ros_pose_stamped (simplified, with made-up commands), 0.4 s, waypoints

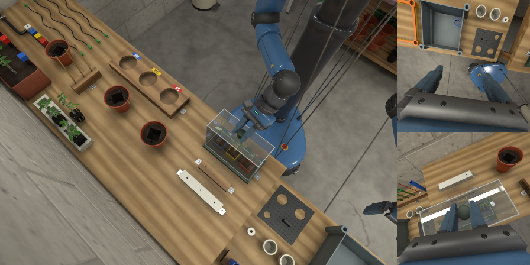R 463 -129 1018, 57 -26 -78, -47 -88 -4, 29. L 530 353 1032, 2 -1 -100, -27 -96 0, 94. Base. Camera 801 -111 1790, -34 -17 -93, -46 89 0
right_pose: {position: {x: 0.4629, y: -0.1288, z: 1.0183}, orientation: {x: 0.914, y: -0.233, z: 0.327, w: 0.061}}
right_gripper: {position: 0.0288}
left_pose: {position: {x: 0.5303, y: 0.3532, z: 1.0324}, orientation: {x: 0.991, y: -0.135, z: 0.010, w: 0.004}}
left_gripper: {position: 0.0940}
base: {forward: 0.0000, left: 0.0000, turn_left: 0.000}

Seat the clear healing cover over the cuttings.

right_pose: {position: {x: 0.4649, y: -0.1309, z: 1.0118}, orientation: {x: 0.918, y: -0.231, z: 0.316, w: 0.064}}
right_gripper: {position: 0.0000}
left_pose: {position: {x: 0.5300, y: 0.3534, z: 1.0325}, orientation: {x: 0.991, y: -0.136, z: 0.009, w: 0.003}}
base: {forward: -0.0002, left: 0.0002, turn_left: 0.000}
